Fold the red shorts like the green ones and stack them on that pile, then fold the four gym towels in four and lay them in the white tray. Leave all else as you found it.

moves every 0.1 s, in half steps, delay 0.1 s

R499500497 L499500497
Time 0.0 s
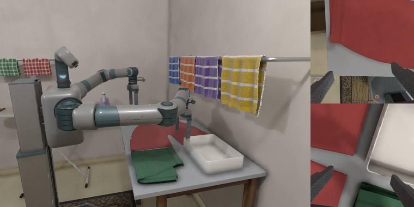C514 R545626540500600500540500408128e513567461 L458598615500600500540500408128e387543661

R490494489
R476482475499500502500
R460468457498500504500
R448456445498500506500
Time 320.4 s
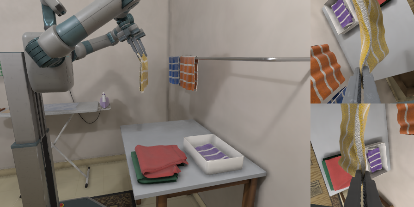C514 R480503542544590496589456491006e471442463 L485503593544590497411544509006e411467664

R460586563507528520500 L512586549507528520500e500550515
R460586563510532522500 L511586546508532521500e505542509
R457584564512534523500 L512584544510534522500
R455584565512534523500 L511584546512534523500
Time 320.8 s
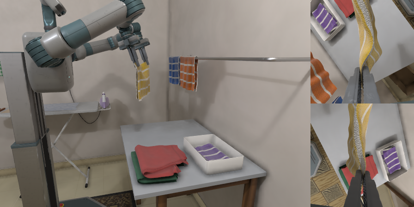C514 R473520555530595492591469472006e474449477 L487519603530595492409531528006e410476667

R452582566514534523500 L511582546512534523500
R449582567514534523500e517574557 L510580543514536523500
R447580567514536523500e516580555 L509580541514536523500
R447578567514536523500e512574549 L507580535515536522500
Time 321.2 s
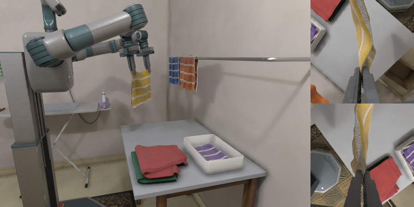C514 R466532566517598494587482454006e476459488 L489532611518598494413518545006e412482667

R448578565514536523500e508572547 L504580532513534521500
R448576565515534522500 L499578528513534521500
R448576565513534521500 L493576525513534521500
R448576565514534517500 L491576522514534519500
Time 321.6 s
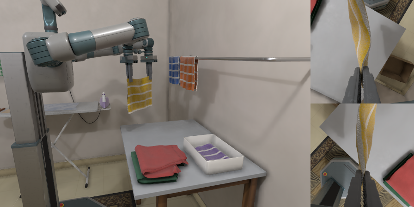C514 R457547579502600500575498434006e478472497 L491547617502600500424502565006e417487664

R449574567517534516500 L488574519517536516500
R447572569519534512500 L486572513519536512500
R444568570519534511500 L485566511518534510500e520516485
R443564567518532510500e489546536 L481564509518532510500
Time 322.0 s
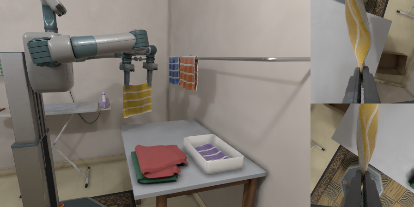C514 R450558590494600508562510422006e478483503 L489558621495599508438490578006e421492661

R446562566518532510500 L480562507516532509500
R451562559516530509500 L480562507516530509500
R456560553516530509500 L482562506514530508500
R462560543516528509500 L486560503514528508500
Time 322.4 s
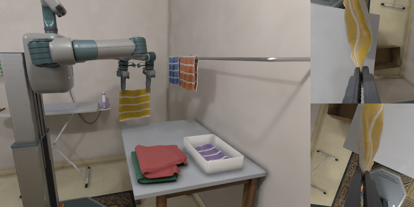C514 R440570603491598520544521413006e476491510 L486570623492598521456478587006e424496660

R470560535516526509500 L488560502514526508500
R478558525515524506500 L492558499514524508500
R487558516513520506500e500534500 L494558499513520506500e519518480
R491558511513516506500e501548492 L495558496513516506500
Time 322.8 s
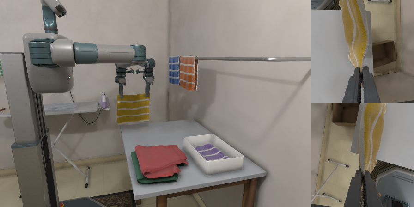C514 R436579609491596528531530410006e475500513 L484579624491595529469470590006e426500657

R493554506514512504500e504550486 L499554493512512503500
R495540502e504544486 L499540491508508501500
Re503516493
hold
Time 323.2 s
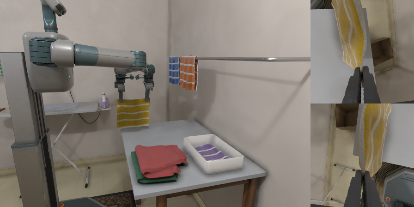C514 R435589611491593536522537410006e475508511 L484589623491593536478463590006e429504654

hold
hold
hold
hold
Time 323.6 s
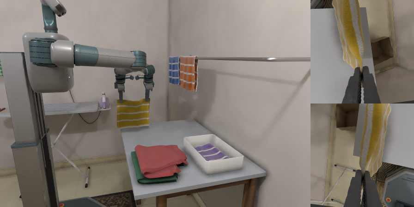C514 R435589611491593536522537410006e475509511 L484589623492593536478463590006e429505654

hold
hold
R500502496
R502502494 L500500496
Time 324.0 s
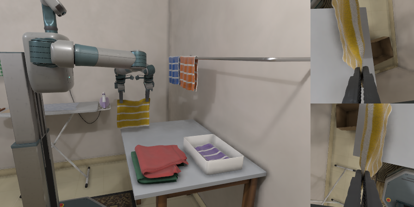C514 R435589611491593536522537410006e475508511 L484589623491593536478463590006e429505654

hold
hold
L500500496502500501500
hold
